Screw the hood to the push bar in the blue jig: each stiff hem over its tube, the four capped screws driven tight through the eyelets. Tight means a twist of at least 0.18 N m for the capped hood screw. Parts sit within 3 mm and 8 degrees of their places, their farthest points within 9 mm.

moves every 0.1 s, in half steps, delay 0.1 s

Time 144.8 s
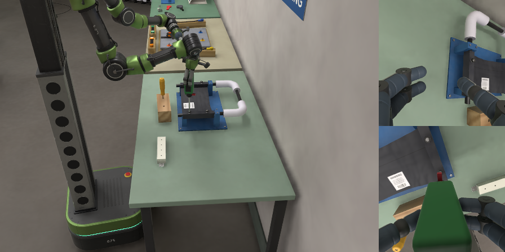C535 R499700623486599501480499402036t500474628i512526630m488526629e420663591 L495713750548578461505453412041t500530645i512471646m488471646e408651730

R497514497
hold
R495514496
hold
R495514496
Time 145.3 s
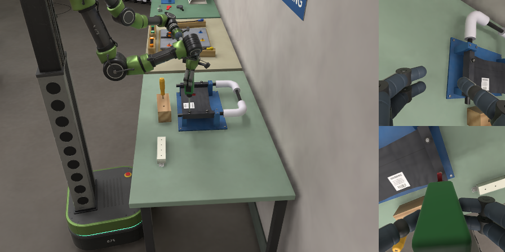C535 R499701623486599501480499402036t500474628i512526629m488526629e420663591 L495713750548579461505453412041t500530645i512471646m488471646e408651730

hold
hold
R497514497
hold
hold
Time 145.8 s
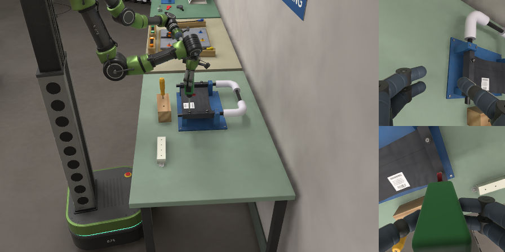C535 R499701623486599501480499402036t500474628i512526629m488526629e420663591 L495713750548579461505453412041t500530645i512471646m488471646e408651730

R494514498
hold
hold
R495514496
hold
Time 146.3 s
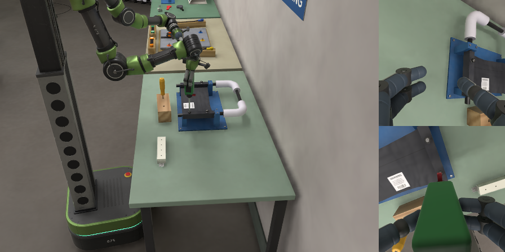C535 R499701623486599501480499402036t500474628i512526629m488526629e420663591 L495713750548579461505453412041t500530645i512471646m488471646e408651730

hold
hold
hold
R497512497
hold
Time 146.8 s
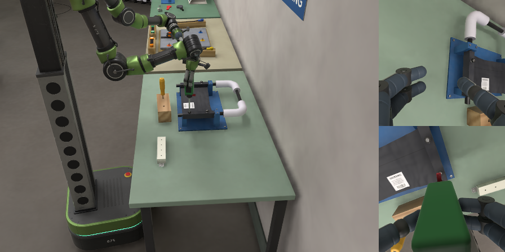C535 R499702623486599501481499402036t500474628i512526629m488527629e420663591 L495713750548579461505453412041t500530645i512471646m488471646e408651730

hold
hold
hold
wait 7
R495506496499500502500
R495500496499496502500
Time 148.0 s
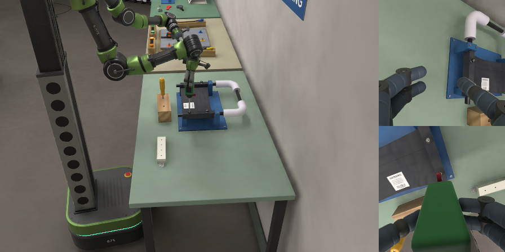C535 R499702623486599501482499402036t500474628i512526629m488526629e420663591 L495713750548579461505453412041t500530645i512471646m488471646e408651730

R494484498499492502500
R495470502500492500500
R494458523
R491454550501500498500
R487472584500504500500
